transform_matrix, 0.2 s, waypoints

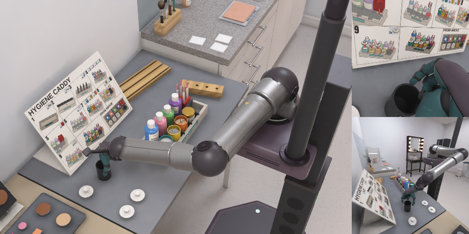R 573 296 67, 16 16 -97, 71 -70 0, 42, tips 15 8 124, 15 86 125, 7 44 74, -10 40 66, -21 40 59. Base. Camera -170 1067 1357, 35 -61 -71, -87 -49 0
matrix: 0.686 0.710 0.158 0.573 0.691 -0.704 0.162 0.296 0.226 -0.002 -0.974 0.067; gripper: 0.042; thumb: 0.015 0.008 0.124; index: 0.015 0.086 0.125; middle: 0.007 0.044 0.074; ring: -0.010 0.040 0.066; little: -0.021 0.040 0.059
base: 0.000 0.000 0.000

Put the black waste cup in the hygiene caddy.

matrix: 0.687 0.710 0.157 0.574 0.691 -0.704 0.164 0.296 0.227 -0.004 -0.974 0.064
